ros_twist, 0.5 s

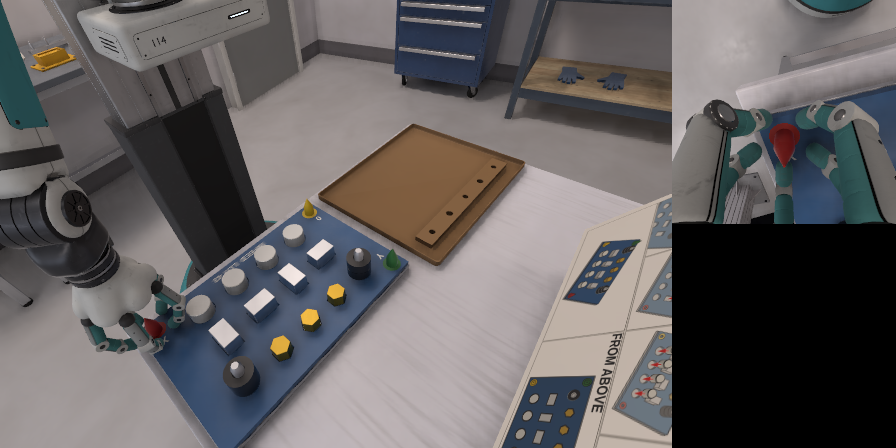R 447 -354 37, 0 0 -100, 94 35 0, 47, tips 0 -32 147, 30 -10 146, 18 25 147, -18 25 147, -30 -10 147. Camera 874 -326 513, -51 48 -71, 74 67 -8

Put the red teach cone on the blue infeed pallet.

twist: {linear: {x: 0.000, y: 0.000, z: 0.040}, angular: {x: 0.00, y: 0.00, z: 0.00}}
gripper: {position: 0.050}
thumb: {thumb_x: 0.000, thumb_y: 0.000, thumb_z: 0.000}
index: {index_x: 0.000, index_y: 0.000, index_z: 0.000}
middle: {middle_x: 0.000, middle_y: 0.000, middle_z: 0.000}
ring: {ring_x: 0.000, ring_y: 0.000, ring_z: 0.000}
little: {little_x: 0.000, little_y: 0.000, little_z: 0.000}
